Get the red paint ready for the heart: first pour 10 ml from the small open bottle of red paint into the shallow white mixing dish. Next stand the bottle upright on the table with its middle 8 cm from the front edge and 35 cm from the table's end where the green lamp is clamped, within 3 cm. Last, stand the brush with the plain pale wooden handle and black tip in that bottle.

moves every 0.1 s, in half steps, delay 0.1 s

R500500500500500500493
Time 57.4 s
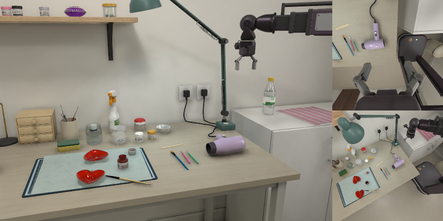C515 R589538562500600500597500525070e612489551

R493500496502498499500
R481500489504494501500
R455500479509484502500
R431498466514476505500
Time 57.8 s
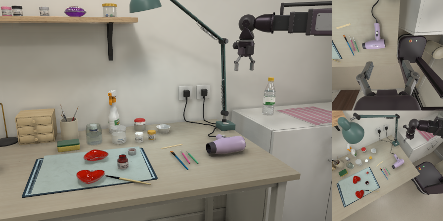C515 R586538560499600502596500529063e610489549

R414498456516472506500
R412496455517470508500
R412496455515470511500
R412494457515470511500
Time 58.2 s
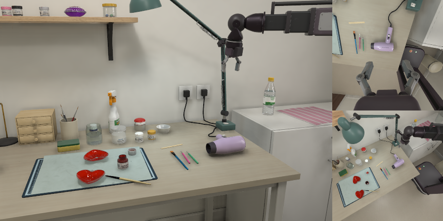C515 R567538551493599514587500549063e597489538

R412492455515470511500
R412492455514470513500
R412492455514470513500
R412490455514470513500
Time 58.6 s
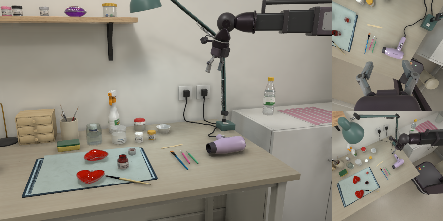C515 R548536541480596522574500567063e584489527

R411488453512470515500
R412488455510470516500
R412486455510470516500
R412486455508470516500
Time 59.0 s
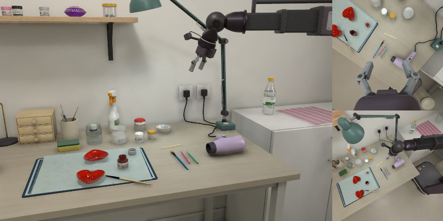C515 R528534530465591524557500582063e572489517

R414486454508470516500
R414484454506470517500
R411482453507470519500
R411482453505470519500
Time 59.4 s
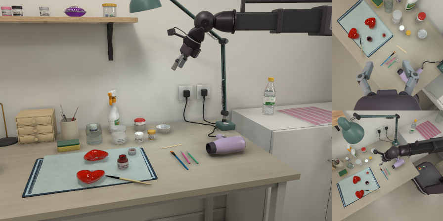C515 R509530520449584520537500593063e560489510

R411480453505470517500
R412480455503470520500
R419480457503472518500
R428482461502476516500
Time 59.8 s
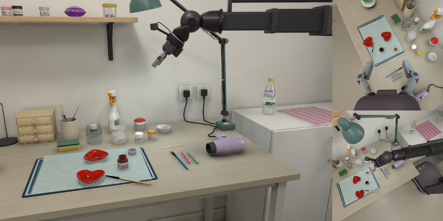C515 R490526510435575510515500599063e548489505

R444484469499480513500
R464490480500488508500
R483494492499494504500
hold
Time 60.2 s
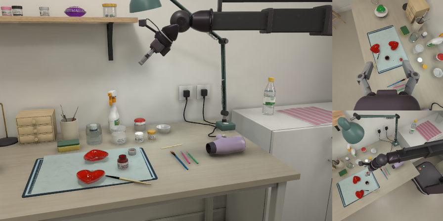C515 R479524504429570502503500600063e539489503

R501498502
hold
R500500500
R500502500
R500506500e500508500
R500514500e500516500
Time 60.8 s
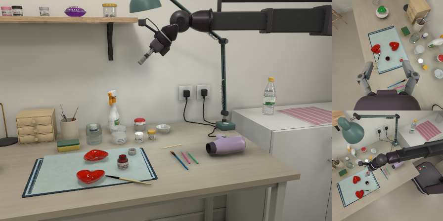C515 R479523504429570501502500600063e539489503

R500522500e500524500
R500528500e500528500
R500534500e500534500
R500540500e500538500
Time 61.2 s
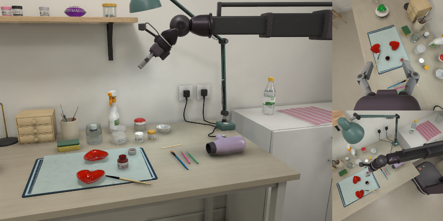C515 R479528504429570501502500600063e539494503

R500546500e498542501
R501552502e496544501
R501554502e496544501
R498554501e496544499
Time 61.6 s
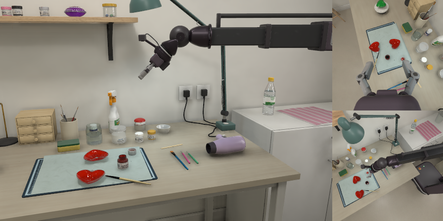C515 R479537504429571501502500600063e538503503

R498552501501500504500e498544499
R500550500e500544500
R502552499e500544500
R500552500e500544500
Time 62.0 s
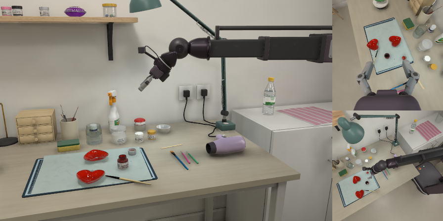C515 R478548504430571502502500600063e538513503

R500550500e500544500
R501550502e501544502
R501550502e500544500
R500552500e498544501
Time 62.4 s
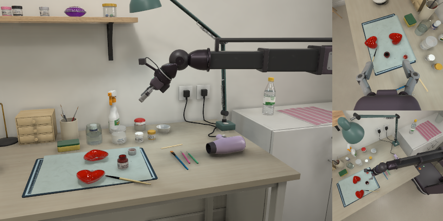C515 R479558504430571502502500600063e538523503

R500552500e498544501
R500552500e498544501
R500552500e498544501
R500550500e500544500
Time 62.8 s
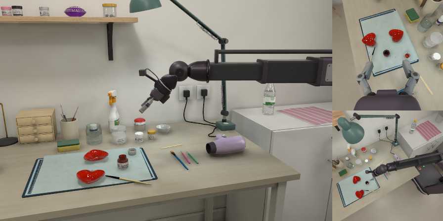C515 R479568504430571502502500600063e538533503

R500550500e500544500
R500552500e498544501
R500552500e498544501
R500552500e498544501
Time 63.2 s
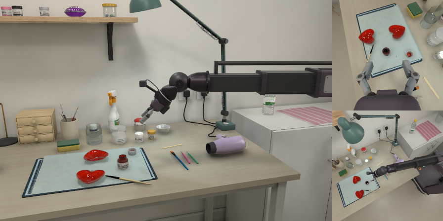C515 R479578504430571502502500600063e538543503

R500550500e500544500
R500550500e501544502
R501552502e498544501
R501552502e499544502
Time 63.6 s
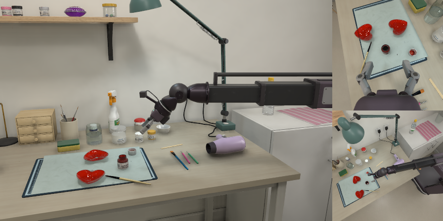C515 R479588503430571502502500600063e538553503

R500552500e498544501
R500552500e500544500
R500550500e500544500
R500550500e500544500
